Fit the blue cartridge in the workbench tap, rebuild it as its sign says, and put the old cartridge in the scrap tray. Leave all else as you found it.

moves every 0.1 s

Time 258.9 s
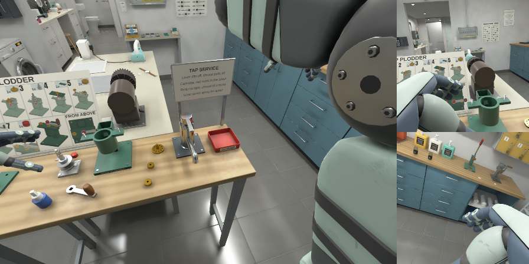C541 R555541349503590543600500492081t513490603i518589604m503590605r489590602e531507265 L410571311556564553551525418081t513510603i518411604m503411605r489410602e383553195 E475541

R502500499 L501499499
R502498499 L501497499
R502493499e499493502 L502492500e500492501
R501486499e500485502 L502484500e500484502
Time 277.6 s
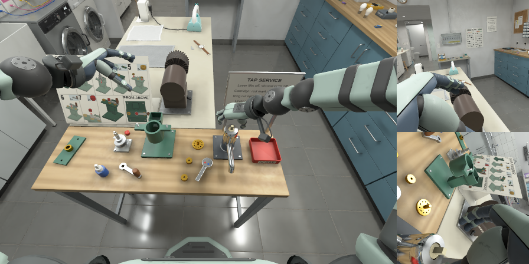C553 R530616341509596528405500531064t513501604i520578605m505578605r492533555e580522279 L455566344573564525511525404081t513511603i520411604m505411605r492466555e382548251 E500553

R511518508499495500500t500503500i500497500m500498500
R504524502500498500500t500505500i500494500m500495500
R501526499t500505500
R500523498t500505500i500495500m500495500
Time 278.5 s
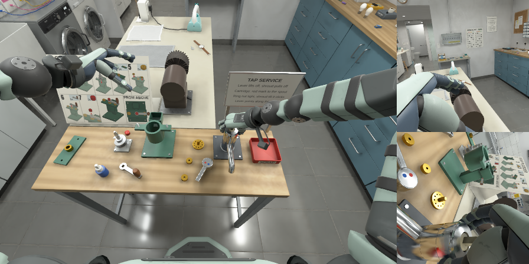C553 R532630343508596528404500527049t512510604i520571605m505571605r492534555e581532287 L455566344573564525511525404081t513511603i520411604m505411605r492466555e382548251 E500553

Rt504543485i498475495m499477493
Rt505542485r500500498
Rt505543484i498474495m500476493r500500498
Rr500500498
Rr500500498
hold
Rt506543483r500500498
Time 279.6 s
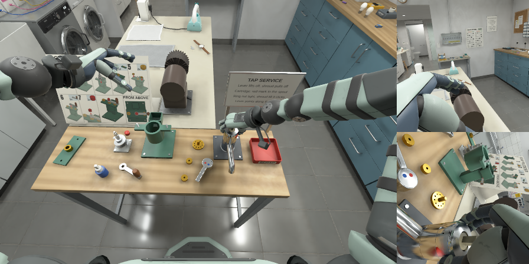C553 R532630342508596527404501527046t513512605i521571605m504570605r492534548e581531286 L455566344573564524511524404081t513511603i520411604m505411605r492466555e382548250 E500553

R500490498
R500490498
Rt504538487i497475495m501479494r500501499
R501499499t503533490i497479496m501482495
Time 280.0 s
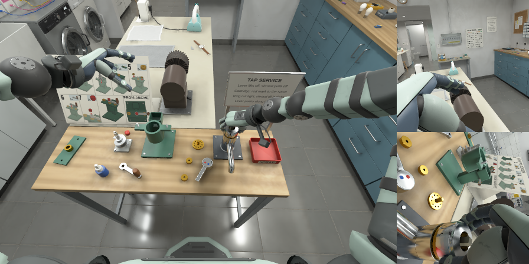C553 R532627343508596527404500527046t513511605i521571605m504570605r492535547e581530286 L455566344573564525511525404081t513511603i520411604m505411605r492466555e382548250 E500553

Rt504536488i497477495m501480494r500501500
Rt504541485i497475495m500478493
R501495498t504537488i498478496m500481495r500501500
R501486498t503529493i498483498m500485497r500501499
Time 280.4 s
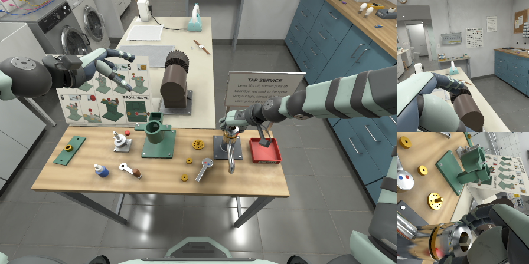C553 R532626343508596527404500527047t512511605i521570605m505570605r492536547e581529285 L455566344573564525511525404081t513511603i520411604m505411605r492466555e382548250 E500553

R501477498t503525495i498486499m500487498
R502471497i498485498
R507473494t501519497i498488499m500490498
R519482487t501521497i498487499r500500501
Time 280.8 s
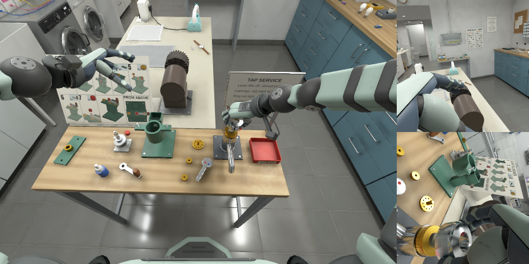C553 R535615341508596527404500527048t513509605i520570605m505569606r492537546e582523279 L455566344573564525511525404081t513511603i520411604m505411605r492466555e382548251 E500553

R530493479t501523496m500489498
R536504474t501526495i498486498e529501479
R537513473t501525495
R535523475i499487498
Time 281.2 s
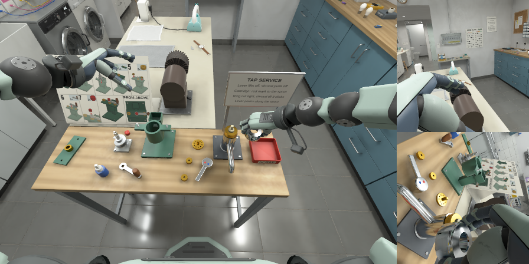C553 R549618331507596527404500527048t513509605i519570605m505569606r492537547e594523270 L455566344573564525511525404081t513511603i520411604m505411605r492466555e382548251 E500553

R533530476t501524496
R531534477
R530535478
R531535477500500499500
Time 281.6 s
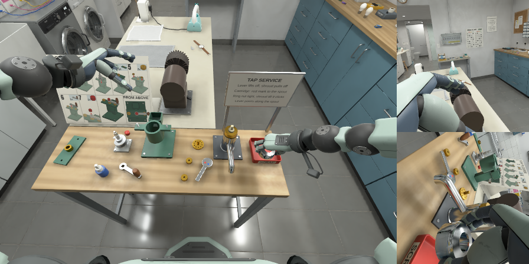C553 R561632323507596527404500527048t512509605i520570605m505569606r492537547e604530267 L455566344573564525511525404081t513511603i520411604m505411605r492466555e382548251 E500553

R530533477
R525530481
R519526486
R511521491
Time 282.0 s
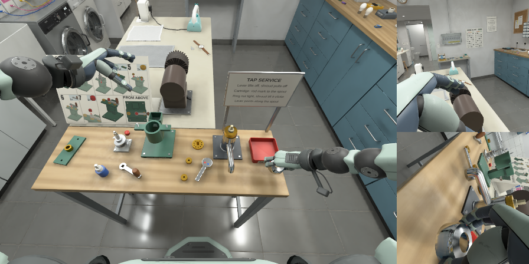C553 R572645315507596527404500527048t512509605i520570605m505569606r492537547e611539266 L455566344573564525511525404081t513511603i520411604m505411605r492466555e381548251 E500553

R505517495
R501516498
R500516498500501500500
R501515499
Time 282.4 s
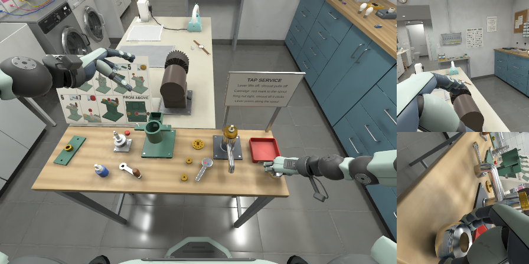C553 R574654314508596527404500527048t512509605i520570605m505569606r492537547e613545268 L455566344573564525511525404081t513511603i520411604m505411605r492466555e382548251 E500553

R500512499t501516498i499492499m501493498
R500507499t500504500i500498500m500498500
R500503499t500499500i500501500m500501500
hold
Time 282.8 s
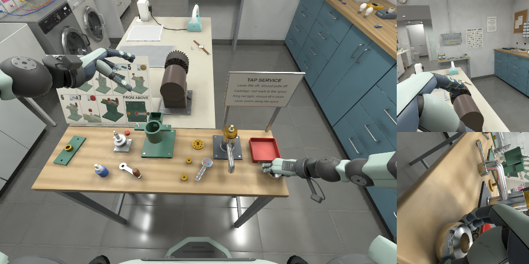C553 R574656314507596528404500527051t512507605i520570605m505570606r492537547e613549270 L455566344573564525511525404081t513511603i520411604m505411605r492466555e382548251 E500553

Ri500501500m500501500
Rt501500500i500502500m500501500
Rt501497500i500505500m500504500
Rt501493500i500510500m500507500r500498503
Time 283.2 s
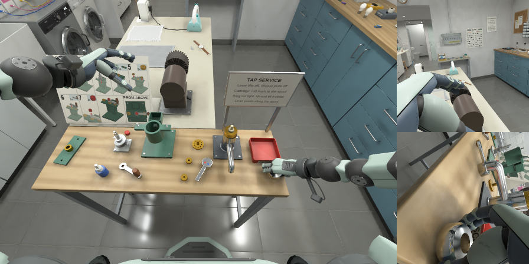C553 R574657314507596528404499527053t512506604i520571605m505572606r492537547e613549270 L455566344573564525511525404081t513511603i520411604m505411605r492466555e382548251 E500553

Rt500491500i500514500m500508500r500499504
Rt500495500i501513500r500499504
Ri501509499r500499505
R500491499i501503499e501494495
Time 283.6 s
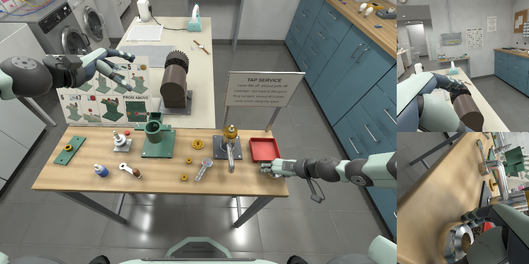C553 R574657314507596527404500527072t513498605i520587605m505580606r492535553e613549270 L455566344573564525511525404081t513511603i520411604m505411605r492466555e382548251 E500553

R499480499i500502500r500499504
R496472501500502500500t500504500i500495501m500496500
R491469505499506501500t500505500i499492501
R482466512498509502500
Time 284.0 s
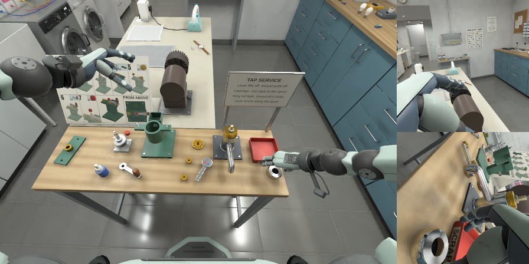C553 R571645316508596526406499533064t513502605i520581606m505576606r492534556e612541266 L455566344573564525511525404081t513511603i520411604m505411605r492466555e381548251 E500553

R474465519497511503500i500496500
R469464522497513504500i500496500
R467463522497515504500t500504500i500499500m500498499r500500499
R467463522496516504500t500499500m501500500
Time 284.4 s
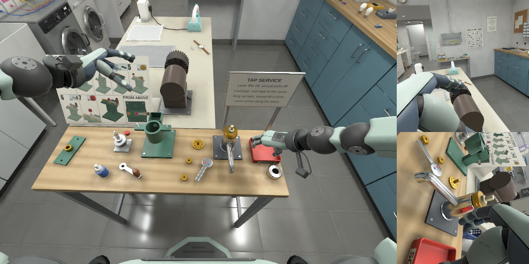C553 R558629325509598519415497552059t513505605i520578605m505575605r492534555e603530267 L455566344573564525511525404081t513511603i520411604m505411605r492466555e382548251 E500553

R468464522496517504500t500499500i500498500
R467468524496517504500m500501500
R465474525496518505500r500500501
R464484526496518505500
